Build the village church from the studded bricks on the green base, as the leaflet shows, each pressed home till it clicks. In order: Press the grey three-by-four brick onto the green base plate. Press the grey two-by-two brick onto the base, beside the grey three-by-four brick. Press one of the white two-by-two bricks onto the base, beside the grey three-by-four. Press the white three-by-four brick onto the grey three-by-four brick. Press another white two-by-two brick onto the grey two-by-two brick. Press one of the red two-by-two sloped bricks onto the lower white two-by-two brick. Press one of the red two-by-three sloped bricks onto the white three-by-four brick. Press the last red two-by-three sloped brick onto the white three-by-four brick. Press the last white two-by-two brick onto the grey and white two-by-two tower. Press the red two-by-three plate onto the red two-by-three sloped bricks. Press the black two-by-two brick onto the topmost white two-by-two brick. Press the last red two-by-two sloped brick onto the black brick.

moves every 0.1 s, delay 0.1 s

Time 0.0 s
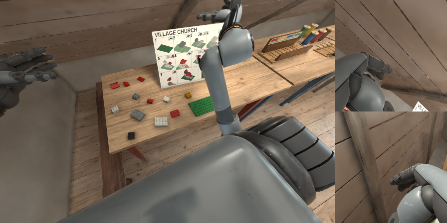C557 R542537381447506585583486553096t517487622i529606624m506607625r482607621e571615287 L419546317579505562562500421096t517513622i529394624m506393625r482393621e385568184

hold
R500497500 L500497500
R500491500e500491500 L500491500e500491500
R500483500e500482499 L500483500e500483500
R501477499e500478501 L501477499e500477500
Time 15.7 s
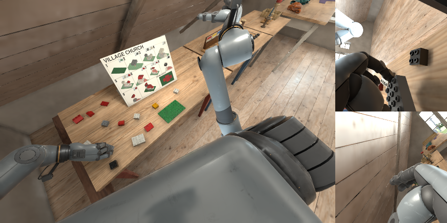C557 R542536381447506585583486553096t517487622i529606623m506607625r482607621e571615288 L431635289517584551402508518038t514493624i526421625m506456566r487459558e383569189

L548494538500508500500
L548495538500509500500m500499498r500499499
L548496538500509499500
L548496538501509499500
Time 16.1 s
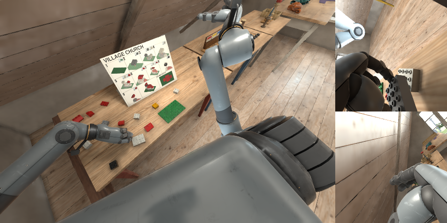C557 R542536381447506585583485553096t517487622i529606623m506607625r482607621e571615288 L453633306524584548405509531039t516493624i526421625m506455563r486458557e385586212

L547496537501509500500
L547496537500509500500
L547496537500509500500
L548496538501509500500
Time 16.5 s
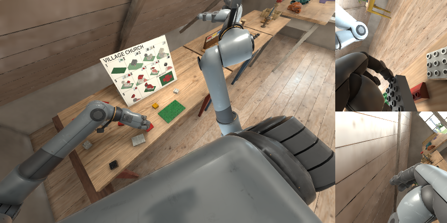C557 R542537381447506585583485553096t517487622i529606623m506607625r482607621e571615288 L474632322531584544411509544039t516493624i526421625m506455563r486457557e395593239

L548496538501509500500
L548496537500508500500
L547498538500507499500e541491550
L546502537501507499500
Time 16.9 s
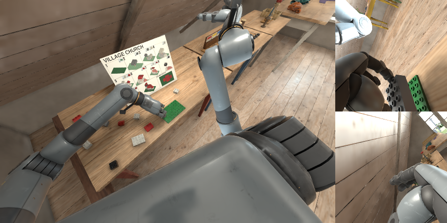C557 R542537381447506585583486553096t517487622i529606623m506607625r482607621e571615287 L495630339536584539417510555039t516493624i526421625m506455563r486457557e412592263

L538509530501505500500
L527516522500503500500
L513517512501502499500
L503515504
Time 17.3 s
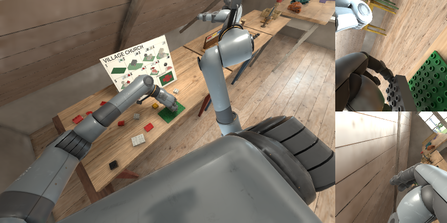C557 R542537381447506585583486553096t517487622i529606623m506607625r482607621e571615287 L508636349539584537421510561039t516493624i526421625m506455563r486457557e427589273

L499509500
L499503500
hold
hold
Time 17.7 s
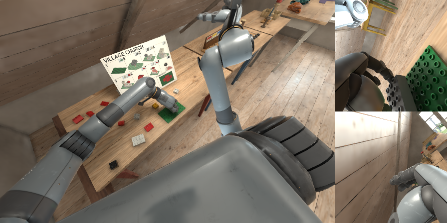C557 R542537381447506585583486553096t517487622i529606623m506607625r482607621e571615287 L508639349539584538421510561039t516493624i526421625m506455563r486457557e428590273

L501503499
L502507499
L502508499499500500500
L501506499
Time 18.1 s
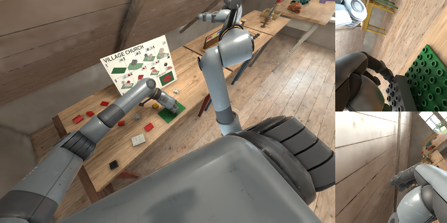C557 R542537381447506585583485553096t517487622i529606623m506607625r482607621e571615287 L509641349539584537421510561039t516493624i526421625m506455563r486457557e429591273

L501504499
L500503500
L500502500
L500502500
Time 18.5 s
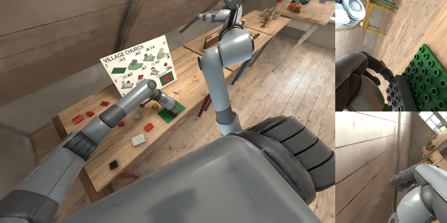C557 R542537381447506585583485553096t517487622i529606623m506607625r482607621e571615287 L509643349539584537421510561039t516493624i526421625m506455563r486457557e430591273

hold
Lt508461493
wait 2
L500504500t504479499i498520497
L500506500t499500500i500501500
L500503500500500500500t500501500i500499500
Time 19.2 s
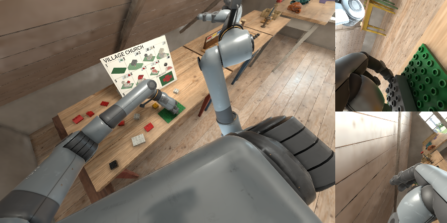C557 R542537381447506585583485553096t517487622i529606623m506607625r482607621e571615288 L509643349539584537421510561040t515494624i526421625m506455563r486457557e430591273

L500499500t501501500i500499500
L500495500t501501500i500498500
L500493500t501502500i500498500
L500490500499499501500t501507500i501490500m500501504r500501504
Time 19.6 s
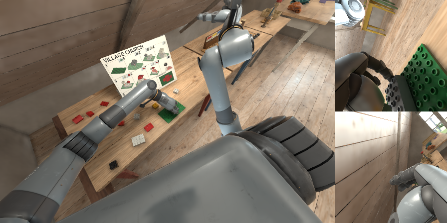C557 R542537381447506585583486553096t517487622i529606623m506607625r482607621e571615287 L509642349539584537421510561044t515497623i527418625m506455563r486457557e429591273

L501488500496498503500t501505500i501491500m500502507r500502506
L505490501491495509500t501500500m500502508r500502507
L509494502485492514500i500499500m500500506r500501505
L511496503481490516500m500499505r500500504
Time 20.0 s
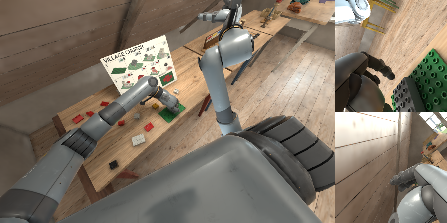C557 R542537381447506585583485553096t517487622i529606623m506607625r482607621e572615287 L510638349529591530417508556051t516500624i528409625m506457570r487460563e433586278

L511498502479490516500t500499500e535468524
L510499502481491514500e538463522
L508499503484492511500m500500501r500500501e541466514
L505504501491495506500e530481507
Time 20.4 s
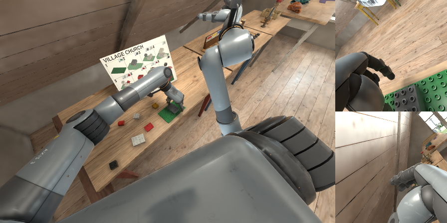C557 R542537381447506585583486553096t517487622i529606623m506607625r482607621e571615287 L514638349506600503409504541049t517499624i528409625m506456574r487459566e450571286

L501509499e514495502
L499512500e509501499
L499513500500500500500e510503498
L500513500e508502497
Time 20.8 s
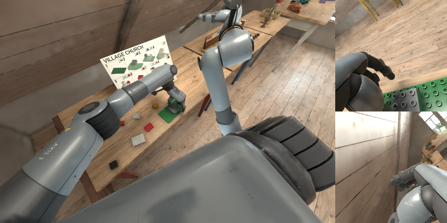C557 R542537381447506585583485553096t517487622i529606623m506607625r482607621e572615288 L515641349502600499408502538051t516501623i528409625m506456575r487460567e456570287

L499512500t502496501e505502499
L498506500e497500500
L498500499t502494501e490497502
L500494497e487496503
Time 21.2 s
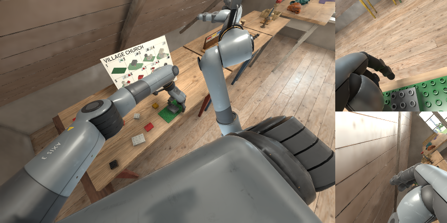C557 R542537381447506585583486553096t517487622i529606623m506607625r482607621e571615288 L515640349500600499408500538051t516500623i528409625m506456575r487460567e454568288

L505490493t501495501e486494503
L515492484t500498501e485492502
L521497477t499501500e486495501
L515505482t499502500
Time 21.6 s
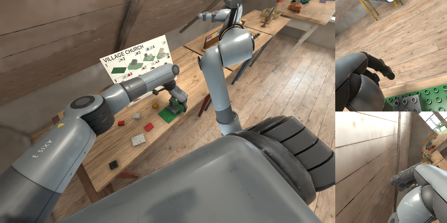C557 R542536381447506585583485553096t517487622i529606623m506607625r482607621e571615288 L520637344502600499408502538046t517496624i528409625m506456575r487460567e449565289

L507510492
L502513498
L500514500t500501500
L499514500
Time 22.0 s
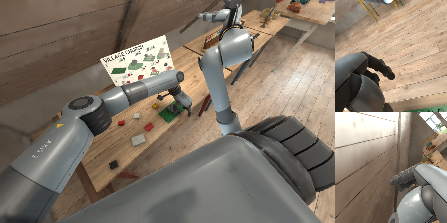C557 R542536381447506585583485553096t517487622i529606623m506607625r482607621e571615288 L523640341502600499408502538049t517498624i528409625m506456575r487460567e450567289

L498513501
L497507502t501499500
L496500502
L495494504
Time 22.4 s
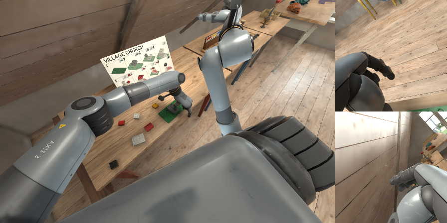C557 R542537381447506585583485553096t517487622i529606623m506607625r482607621e571615288 L523640341500600499408500538048t517498624i528409625m506456575r487460567e449566289

L493490507
L485492515
L479498521
L484505516
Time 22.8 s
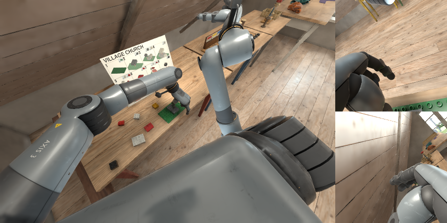C557 R542536381447506585583485553096t517487622i529606623m506607625r482607621e571615288 L518637346502600499408503538048t517498624i528409625m506456575r487460567e451566289

L493511507
L498513502
L500513500
L500514500t499500500
